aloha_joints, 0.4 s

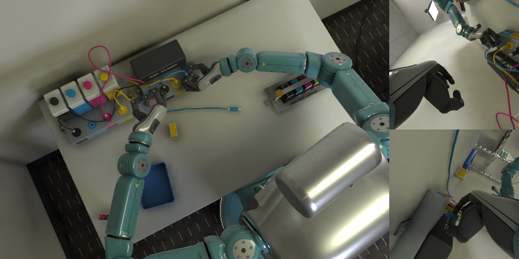R joints 61 23 -66 82 -76 24 48, 610 46 76, 82 48 -30, -51 86 -2, 2, tips 19 34 106, 20 57 107, 7 46 63. L joints 108 73 -101 119 -49 3 67, 575 202 279, 95 -18 -26, 14 97 -18, 10, tips 17 -29 106, 17 -65 108, 7 -43 74. Torso joints 258. Base. Camera 227 271 1407, 15 -11 -98, -59 -81 0
[1.879, 1.272, -1.762, 2.075, -0.854, 0.045, 1.166, 0.10, 0.017, -0.029, 0.106, 0.017, -0.065, 0.108, 0.007, -0.043, 0.074, 1.064, 0.406, -1.146, 1.424, -1.329, 0.417, 0.842, 0.02, 0.019, 0.034, 0.106, 0.020, 0.057, 0.107, 0.007, 0.046, 0.063, 0.258, 0.000, 0.000, 0.000]

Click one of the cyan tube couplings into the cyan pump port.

[1.878, 1.271, -1.761, 2.073, -0.854, 0.045, 1.165, 0.11, 0.017, -0.028, 0.107, 0.017, -0.065, 0.108, 0.007, -0.044, 0.074, 1.048, 0.404, -1.136, 1.418, -1.319, 0.420, 0.817, 0.01, 0.020, 0.041, 0.103, 0.020, 0.050, 0.103, 0.007, 0.046, 0.063, 0.258, 0.000, 0.000, 0.000]
